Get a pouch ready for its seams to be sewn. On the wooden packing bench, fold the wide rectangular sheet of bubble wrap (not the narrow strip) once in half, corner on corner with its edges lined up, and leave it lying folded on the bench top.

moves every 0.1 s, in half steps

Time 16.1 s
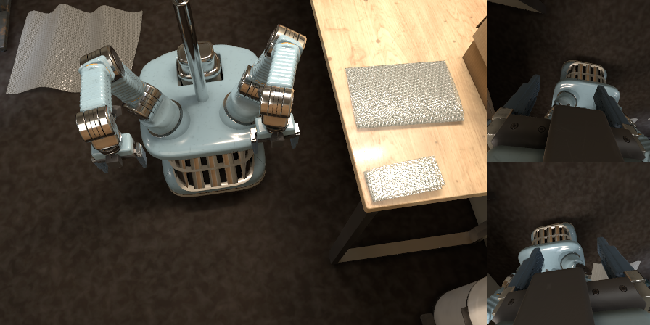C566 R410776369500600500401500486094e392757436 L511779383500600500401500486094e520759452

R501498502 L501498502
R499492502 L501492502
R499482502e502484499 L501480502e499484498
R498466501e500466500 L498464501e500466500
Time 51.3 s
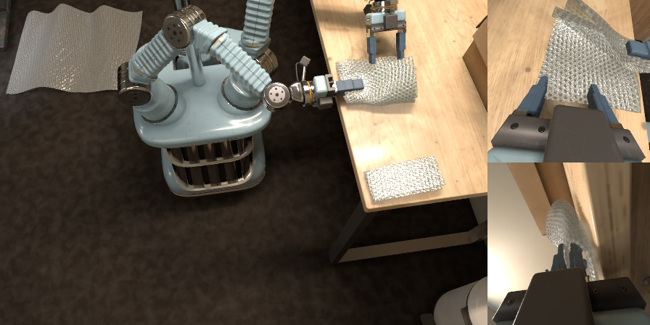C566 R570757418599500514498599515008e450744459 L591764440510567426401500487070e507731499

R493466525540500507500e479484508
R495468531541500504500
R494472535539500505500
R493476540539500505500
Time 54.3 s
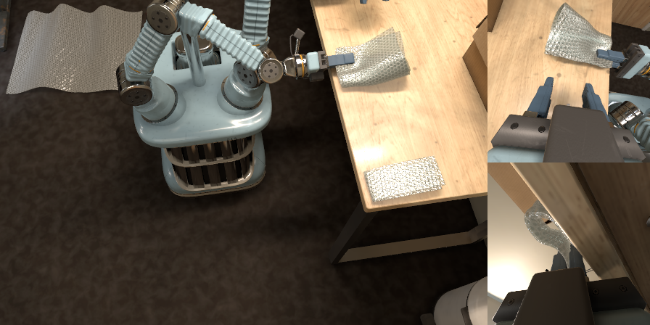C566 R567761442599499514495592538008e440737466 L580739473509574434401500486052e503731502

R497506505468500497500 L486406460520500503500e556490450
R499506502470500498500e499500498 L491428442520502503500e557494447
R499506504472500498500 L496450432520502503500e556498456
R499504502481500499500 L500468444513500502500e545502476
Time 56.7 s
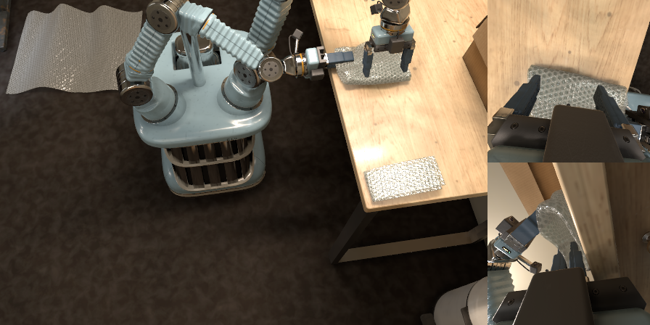C566 R567761443599500514498599517008e439738467 L587760429504595469401500486094e519730486

L502526520504500501500
L501516510
R498502499
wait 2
L498498501
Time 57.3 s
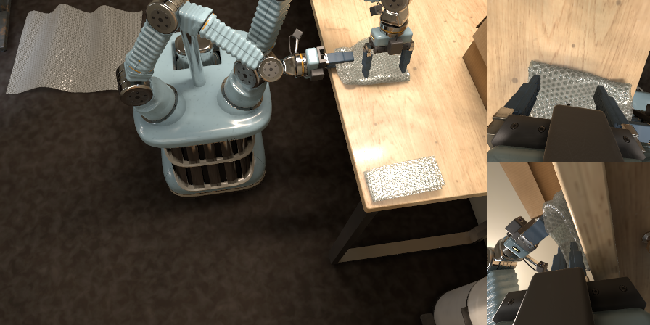C566 R567761443599500514498599517008e439738467 L587764431504596471401500486094e518730486

hold
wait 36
L498502501511500501500
L498508501523500501500
L499510498530500503500
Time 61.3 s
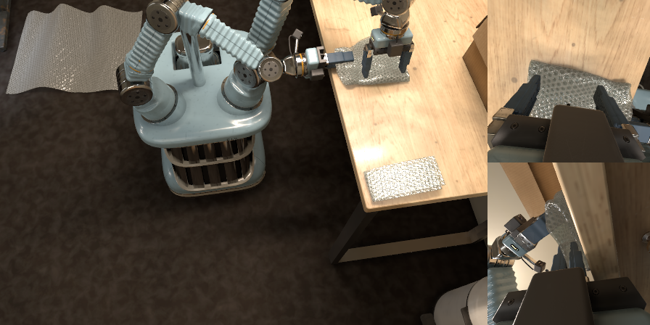C566 R567761443599500514498599517008e439738467 L587764431503597475401500486094e520730485

L500510500530500503500
L500512500528500504500
L498512501526500505500
L498510501520500503500
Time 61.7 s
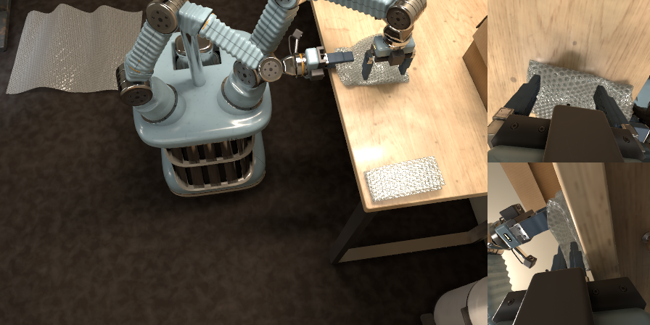C566 R566761443599500514498599517008e439738467 L587765431501600494401500486093e526731479

L500510500513500500500
hold
L500510500502500501500
hold
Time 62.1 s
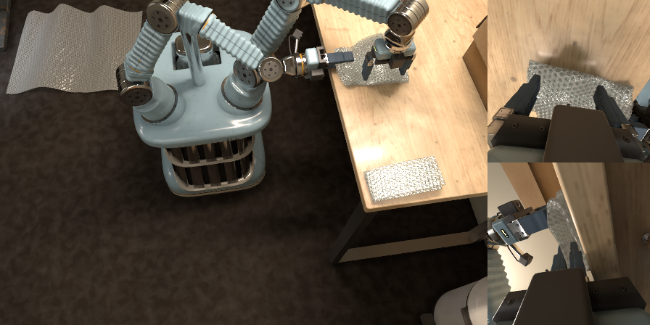C566 R566761443599500514498599517008e440738467 L587766431500600501401500486093e527732477

hold
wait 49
L498496501493500498500
L498482501485500498495
L493460498478500496500
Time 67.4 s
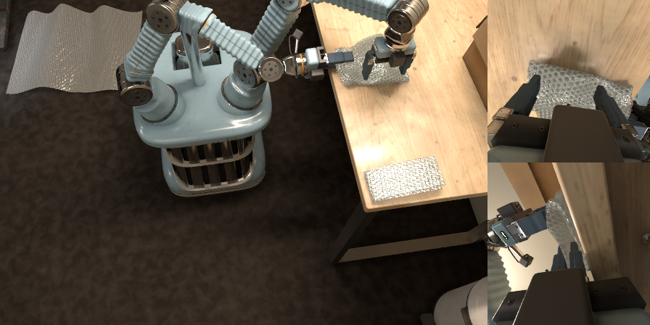C566 R567761443599500514498599517008e439738467 L587764431500600497401500486091e526731478

L486438494476500497490
L471424486478500496500
L459424481482500497496
L444436481487500498497
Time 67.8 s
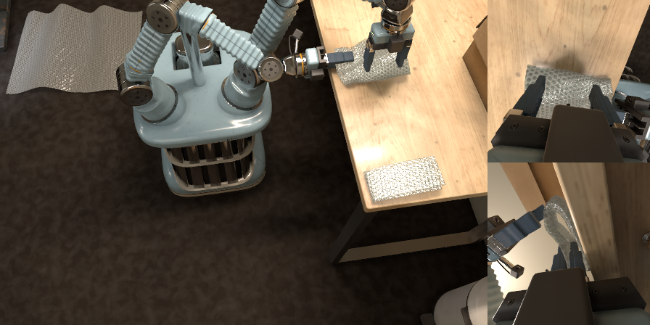C566 R566761443599500514498599517008e439738467 L583752429503598483401500486077e524731480

L441456484
L458476492
L480488497498500501500
hold
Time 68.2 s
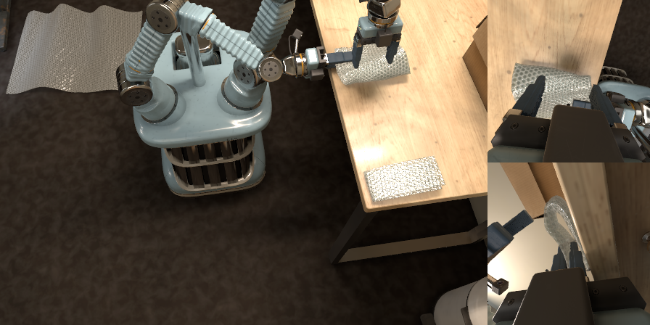C566 R567761443599500514498599517008e439738467 L575746427503598480401500486078e521730483

hold
hold
hold
hold
hold
L498498501
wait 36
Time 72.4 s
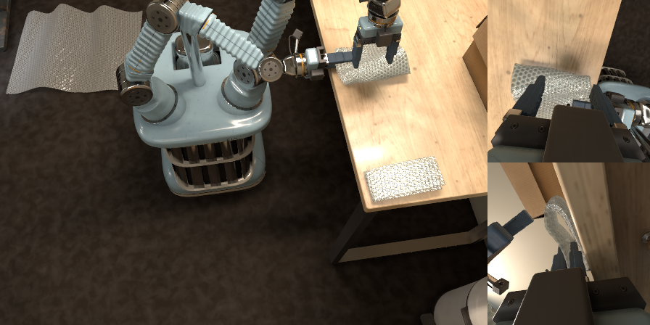C566 R566761443599500514498599517008e439738467 L575746427503598479401500486078e521730483

R498494499 L504476505496500499494
R498486499500502500500 L507456510489500497485
R499478496500504500500 L515442521480500497500
R498472494500508500500 L517440528476500497492
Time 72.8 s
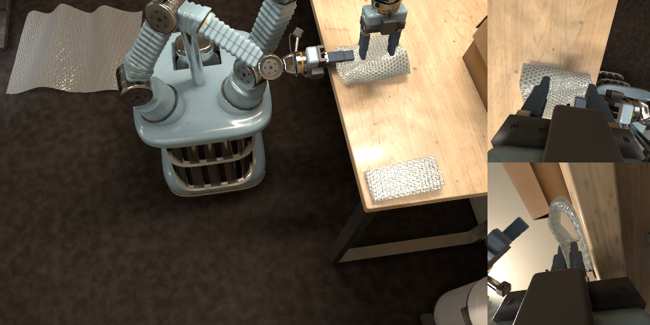C566 R567760442599500513498598517008e439737467 L577740428504596473401500486063e522730482

R497472489500512500500 L520444534474500495500
R497476484500514500500e490494501 L519450536475500495495
R498484480500516500500e493496498 L517464537478500496500
R498492478498514501500e498498499 L515476531482500497500
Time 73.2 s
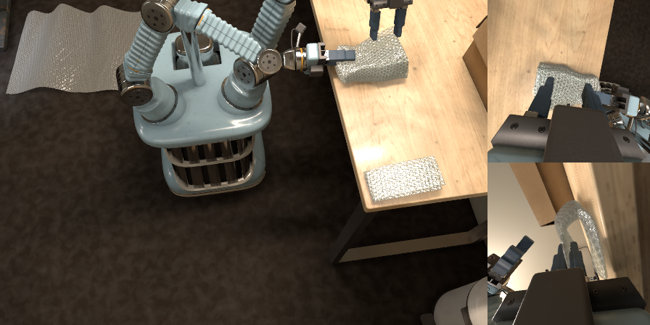C566 R567755439600500503499598518008e436736467 L581730436506590456401500486050e522730484

R498498486498510501500e501500502 L508488519
hold
hold
hold
hold
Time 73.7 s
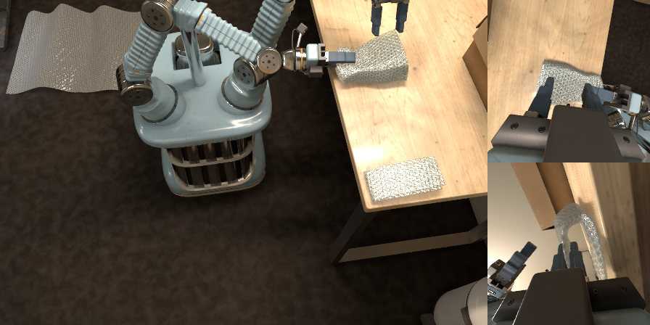C566 R567756437600500500500599517008e436736468 L582729437507588454401500486050e522730485

R501502502 L500510485504504501500
R504508505e507502496 L504526472511508501505
R505514509e507504496 L507546462515510502500
R503518510e508504498 L506560465515510502506
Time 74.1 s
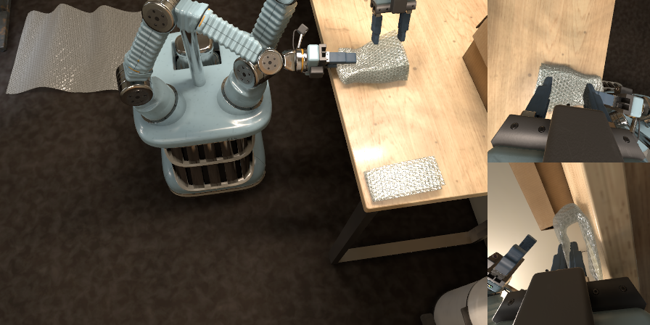C566 R567757438600500500500598517008e437736467 L583734433504591459400500490055e524731483

R503520510e510506499 L505568474513510500500
R503518510e510504497 L505572482513510500510
R502514506e507504496 L506570492
R499508502 L508568498506504500511
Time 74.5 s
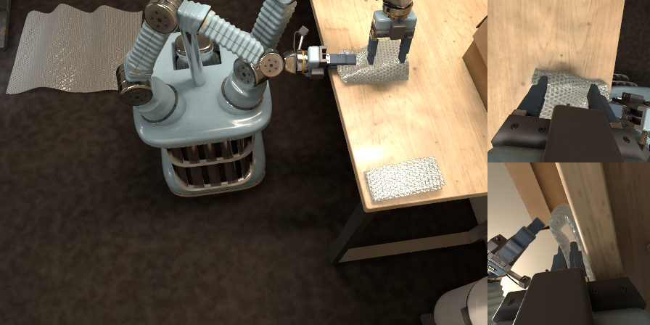C566 R568761440600500500500599517008e438737467 L585749428501594466400500497070e522731484

L511560503504500501500
L513556502506500500509
L511546503e494498495
L509536503504500499500e496498495
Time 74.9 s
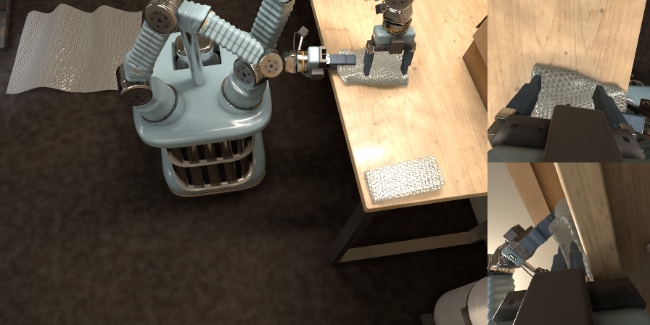C566 R568761440600500500500599517008e438737467 L587761428500595469400499497090e521730485

R498504501 L505520503504500499500
hold
hold
L500498500
hold
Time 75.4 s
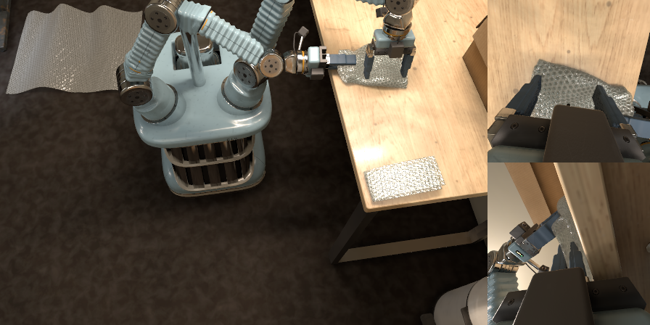C566 R568761440600500500500599517008e438737467 L588764429501596471400500497090e521730484

L498486501498500499497
L498466499
L495438497494498500490
L495414497492494500490
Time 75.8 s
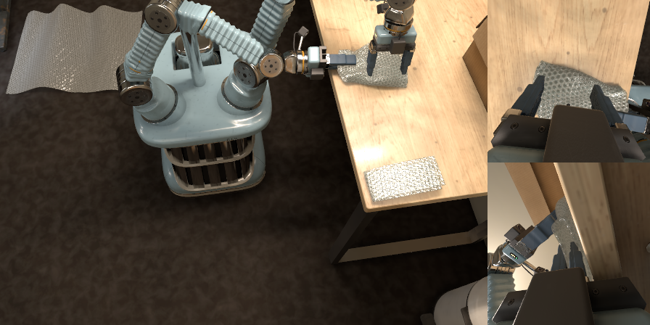C566 R568761440600500500500599517008e438737467 L588758428501595469400500497077e522730483

L499400502489480499497
L504394507489460499500
L508412514489442505500
L508448519489430518500
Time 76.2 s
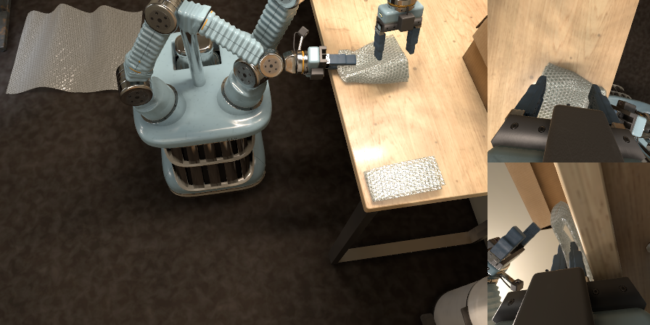C566 R568761440600500500500599517008e438737467 L588740429508593464403498474074e525731480

L505474524486424529500
L503486524483424534500
L505486524481424535500
L504486522484424536500
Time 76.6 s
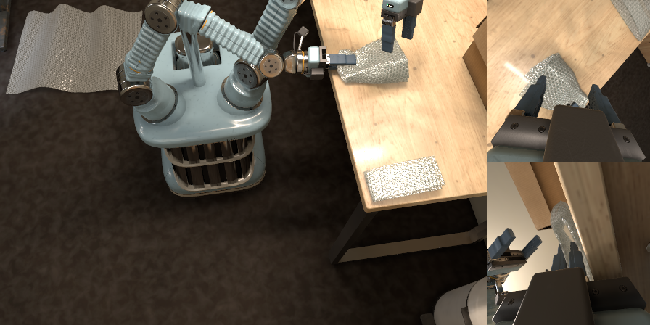C566 R568761440600500500500599517008e438737467 L590736433509591459426478436074e525731480

L504486522484424536500
L504486522484424536500
L505486524483424534500
L505486524485424534500
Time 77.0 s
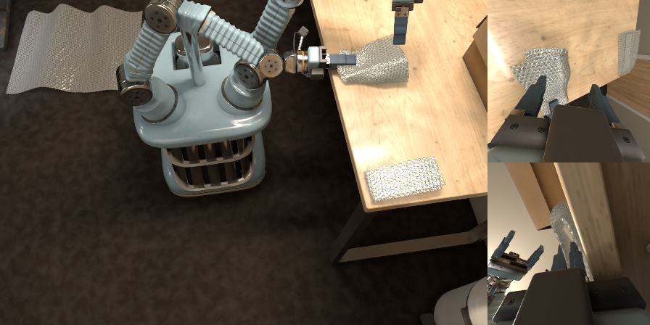C566 R568761440600500500500599517008e438737467 L591734438510588453482455412074e524731481

L503488518487440527500
L501492510492468515500
L499496502497490505500
hold
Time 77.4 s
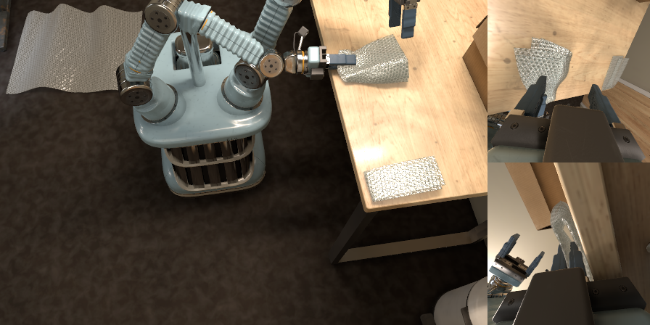C566 R568761440600500500500599517008e438737467 L592733440512586451512450414074e523730482

L498498501
hold
hold
R498494501
R498484501500500500512
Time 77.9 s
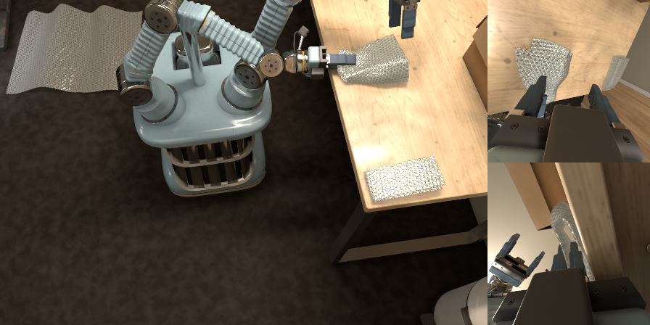C566 R568761440600500500500599517011e438737467 L592733440512586451512450414074e523730482

R498472501
R499468502500500500532
R498460501
R496460501500500500540
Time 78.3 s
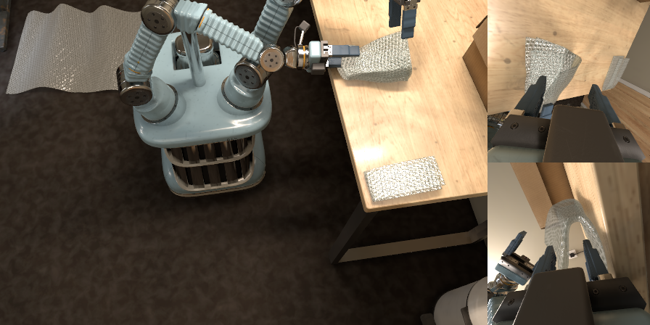C566 R568756440600500500500599517048e436736466 L592733440512586451512450414074e523730482

R496464501500500500531
R496470501500500500527
R489480499
R477488501500500500504
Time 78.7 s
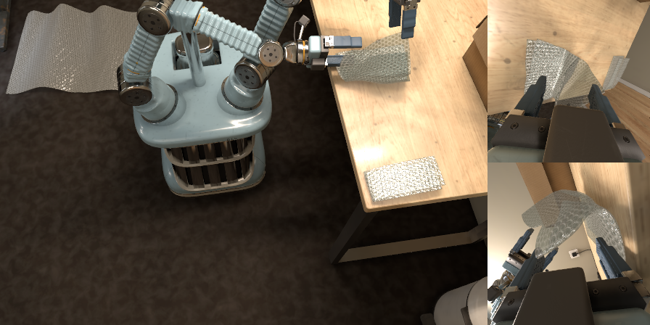C566 R567750439600500500500599517093e434735464 L592733440512586451512450414074e523730482

R452494502
R428496503
R406498501
R398502499
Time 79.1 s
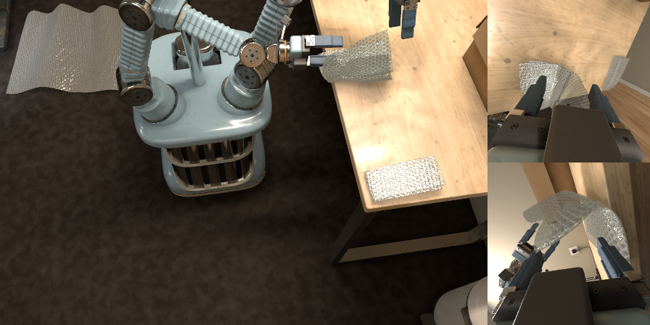C566 R553750440600500500500599517093e423730465 L592733440512586451512450414074e523730482

R401508477
R413512455
R434514440
R449514440
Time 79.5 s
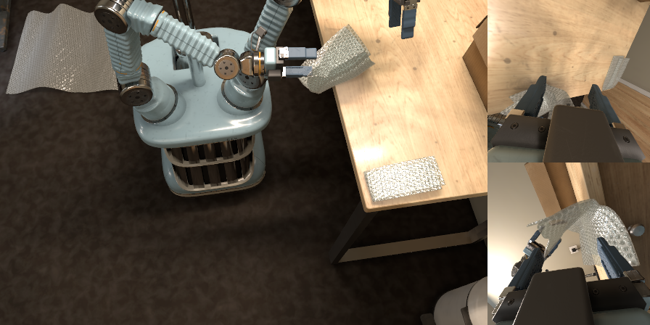C566 R537753431600500500500599517093e409727460 L592733440512586451512450414074e523730482

R471508461
R487502483
hold
hold
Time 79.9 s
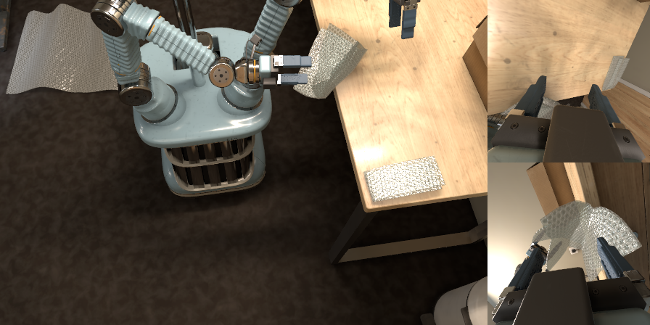C566 R535754427600500500500599517093e407727458 L592733440512586451512450414074e523730482

hold
hold
hold
hold
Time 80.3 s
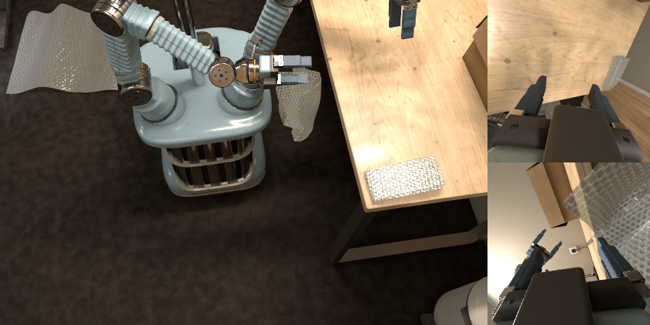C566 R535754427600500500500599517093e407727458 L592733440512586451512450414074e523730482

hold
hold
hold
hold
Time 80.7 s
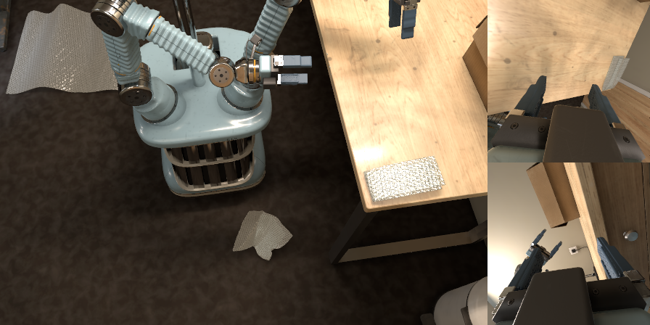C566 R535754427600500500500599517093e407727458 L592733440512586451512450414074e523730482

hold
hold
hold
hold
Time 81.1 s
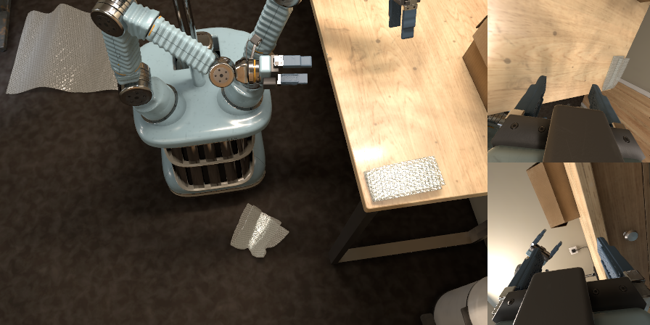C566 R535754427600500500500599517093e407727458 L592733440512586451512450414074e523730482

hold
hold
hold
hold
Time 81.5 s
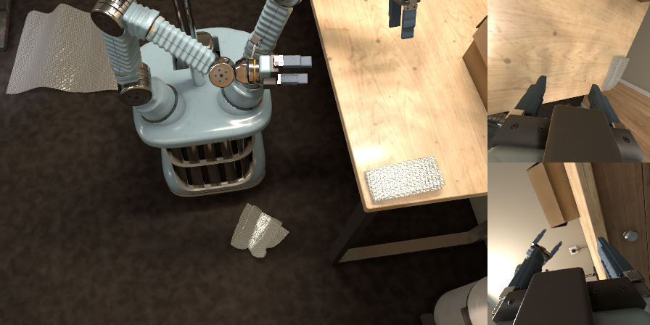C566 R535754427600500500500599517093e407727458 L592733440512586451512450414074e523730482

hold
hold
hold
hold
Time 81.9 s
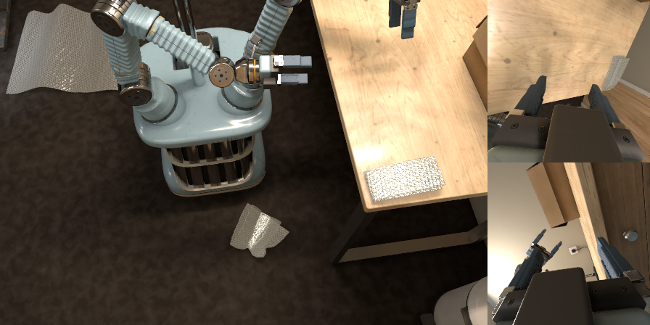C566 R535754427600500500500599517093e407727458 L592733440512586451512450414074e523730482

hold
hold
hold
hold
R481496491498498509500 L486498489502500499500
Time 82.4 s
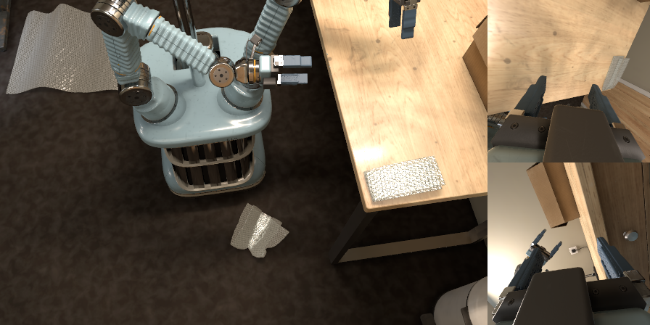C566 R535754427600500500500599517093e407727458 L592733440512586451512450414074e523730482

R461496480497496518500 L474500476504500501504
R438496468497496526500 L458502458504500501500
R429498465495494531500 L450504446507500502500
R421496459494494535500e441502491 L442504440509500502500
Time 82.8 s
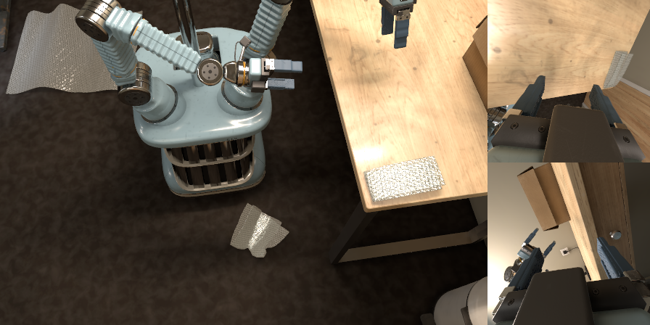C566 R525754422599516503484598515093e396727453 L585734433511588454512453413078e519730483

R416496456493494538500e450502500 L439504437509500502500
R410500456494494542500 L436506433509500502504
R400500453492494544500 L431506429509500503500e486496488
R393500449493494546500 L428508428509502503500
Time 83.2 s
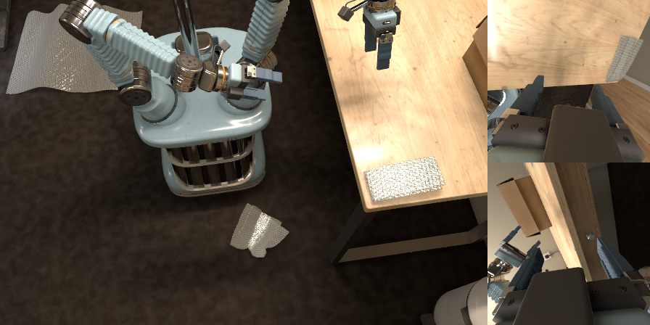C566 R508753413591541505459591509093e386727452 L573736420510591460513459410082e516729482

R386498448493494548500 L426512428509502503500
R384498447493494548500 L422512429511502503504
R383498450492492548500 L421516430511500503500
R383498450493492548500 L420518434511500503503
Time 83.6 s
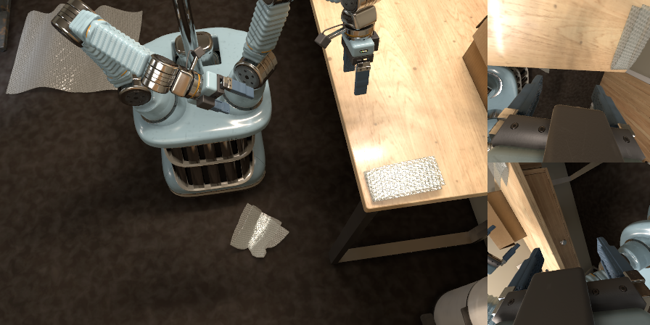C566 R486753402574567506433574503093e383728451 L558739405508594468513467406086e517728479

R383496451493492548500 L417522439511500503500
R385494449493492548500 L416526444514502504500
R383494451493490548500e548494494 L413532447514502504500
R383494450493490548500 L414538451514500504504
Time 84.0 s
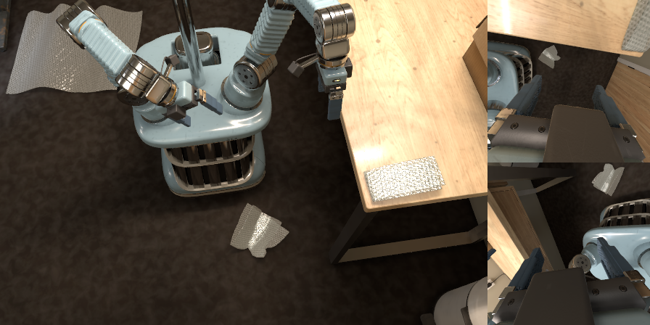C566 R463753392550587505413550497093e388728449 L542745393506597477513476404089e522730473

R383492451493490548500 L418544456516500506500
R381490450494492550500 L422556463519500507500
R381490450494492550500 L436572473521502506500
R386490453493492546500 L448580488523502506500
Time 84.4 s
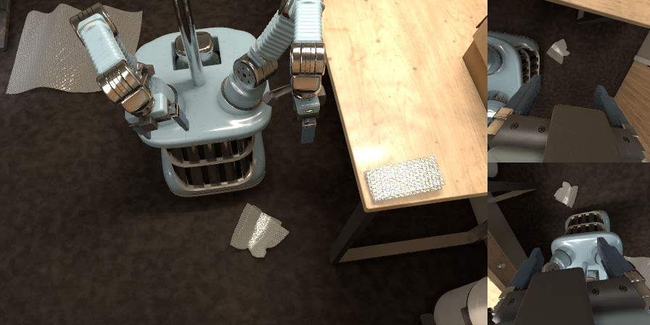C566 R440751381520598502403520491093e396727445 L527756386503599489514489402093e530733464

R405490462494492537500 L466574498518502505500
R431492473496494528500 L477556501514500504500
R465494488499496517500 L490526503507500502500
hold
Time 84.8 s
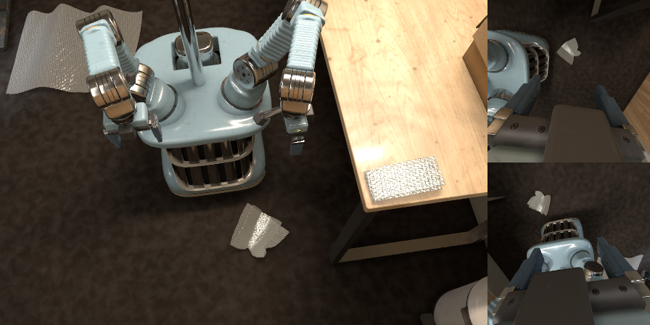C566 R426750375502600500401502487093e400728442 L522768385501600499514499401093e532734461

R499498502501498502500 L499498502
L499496502
hold
R501498502
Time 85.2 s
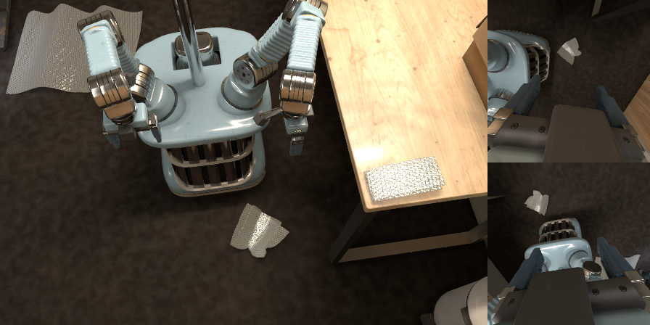C566 R425750375500600500401500486093e400728441 L522768385500600500514500401093e532734461

hold
R502498501 L501498502
hold
hold
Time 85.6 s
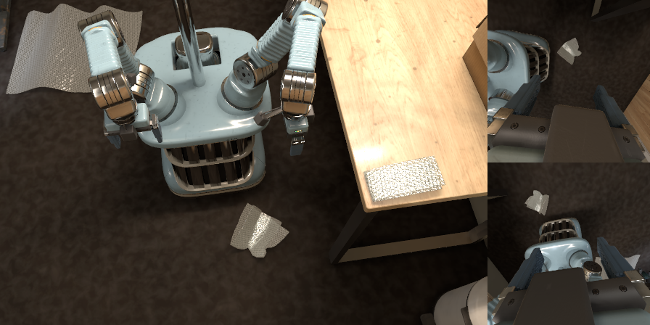C566 R426750375500600500401500486093e400728441 L522768385500600500513500401093e532734461

L499496502
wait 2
R504512501 L498496507
R515534502502500499500 L496496514499502498500
R530562502504500501500e507498510 L495496525501504496500
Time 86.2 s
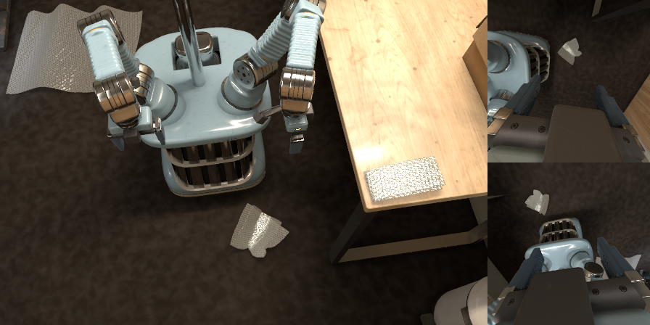C566 R427755375500600501401500486093e400728442 L522768387501600500513500401093e531733462

R540586503506500500500e517500507 L493494531500508494500
R549600502509500502500e522502504 L493492538500508494500
R549604502509500502500e526502496 L491492538500508494500
R551604502508500500500e533502490 L491492540500508494500
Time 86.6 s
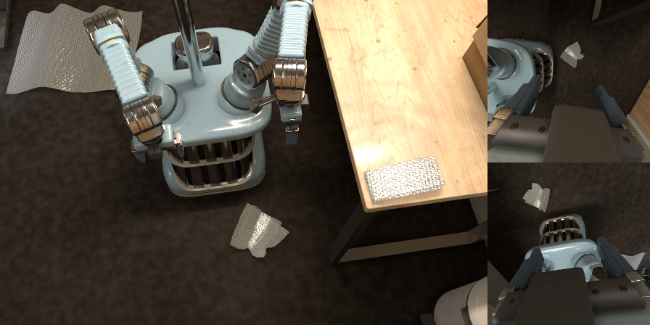C566 R437775375498600507401499486093e404728443 L521767394505600500507499400093e525731470

R550606500508500500500 L491494540500510494500
R550604500508500500500 L491492540500510494500
R550604500508500500500 L493492538502508493500e456492536
R551604502508500500500 L491492538502508493500
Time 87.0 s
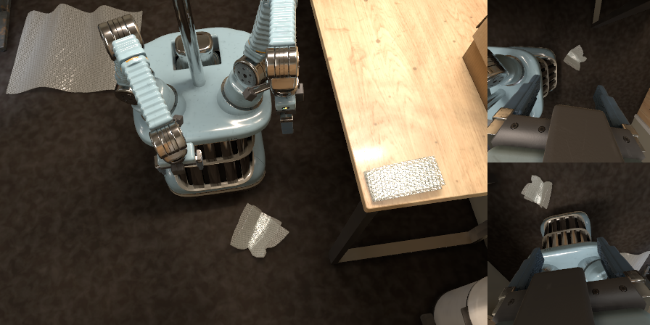C566 R446793375498599512401500486093e413730439 L519767400509600499502499400093e516728478

R551604502508500500500 L491492538502508493500
R551604502506500500500 L491494534500506494500
R550604500506500500500e567532467 L493494525501504496500
R550606500508500500500 L496496516499504496500
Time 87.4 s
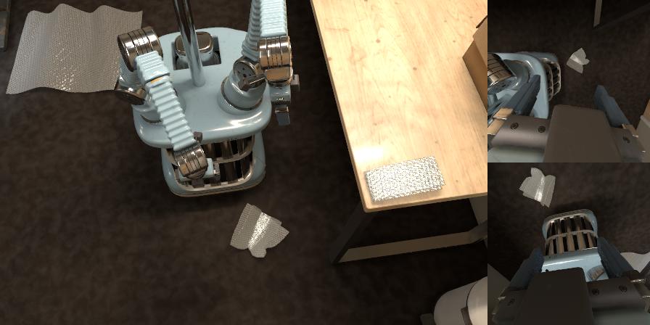C566 R457817375497598519401500486093e424735434 L518766407513599500497500400093e509728484

R552604499508500500500 L498496509499502498500
R544590499506500500500
R534568500504500501500
R519540501
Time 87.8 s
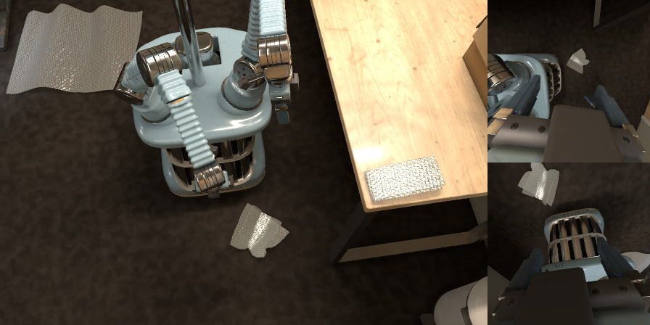C566 R465833375496597523401499486093e435742427 L518766407514599499496500400093e508728485

R508516500 L498496501
hold
hold
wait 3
R496496501 L496498501
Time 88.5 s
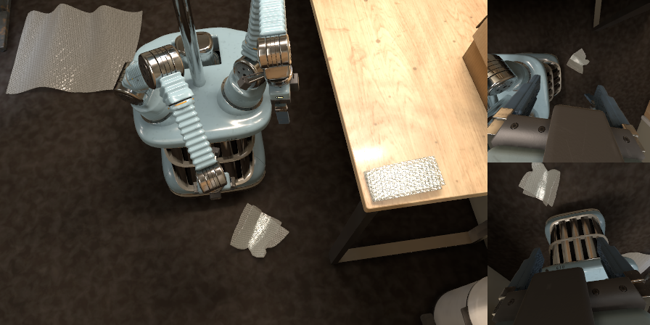C566 R466835374496597523401500487093e437743426 L518766407514599499496500400093e508728485

hold
hold
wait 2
R498502501 L499502502
R498512501e504518499 L499512502e501516498
